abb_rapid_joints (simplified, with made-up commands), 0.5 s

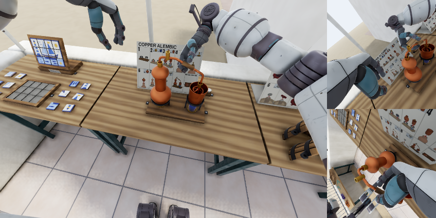R joints 105 27 -76 66 131 -113 47, 668 -53 318, -99 14 -3, 9 41 -91, 26, tips 21 33 153, 33 79 155, 9 80 155. L joints 110 65 -63 120 81 -78 29, 649 239 404, -1 1 -100, -90 43 1, 29, tips 21 -33 153, 34 -83 155, 9 -83 155. Torso joints 455. Base. Head 5 55. Camera 201 6 622, 58 5 -82, 9 -100 0
T_ROB_R: MoveAbsJ [104.5,26.7,-76.3,66.2,130.8,-113.3,46.9], v10, fine, tool0;
T_ROB_R: g_MoveTo 25.8;
T_ROB_R: Set_thumb [21.2,33.4,153.4];
T_ROB_R: Set_index [33.1,79.4,155.2];
T_ROB_R: Set_middle [9.5,79.9,154.6];
T_ROB_L: MoveAbsJ [110.2,65.0,-63.2,120.5,81.3,-78.4,29.4], v10, fine, tool0;
T_ROB_L: g_MoveTo 29.5;
T_ROB_L: Set_thumb [21.2,-33.1,153.0];
T_ROB_L: Set_index [34.0,-82.7,154.6];
T_ROB_L: Set_middle [9.2,-83.3,154.5];
Set_torso [455.0];
Set_base [0.0,0.0,0.0];
Set_head [5.0,54.7];

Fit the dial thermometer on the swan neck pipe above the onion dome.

T_ROB_R: g_MoveTo 44.9;
T_ROB_R: Set_thumb [21.1,25.4,153.3];
T_ROB_R: Set_index [33.1,90.4,155.2];
T_ROB_R: Set_middle [9.5,89.9,154.7];
T_ROB_L: g_MoveTo 29.6;
T_ROB_L: Set_thumb [21.3,-32.9,153.0];
T_ROB_L: Set_index [33.9,-82.8,154.6];
T_ROB_L: Set_middle [9.2,-83.4,153.9];
Set_base [0.1,-0.1,0.0];
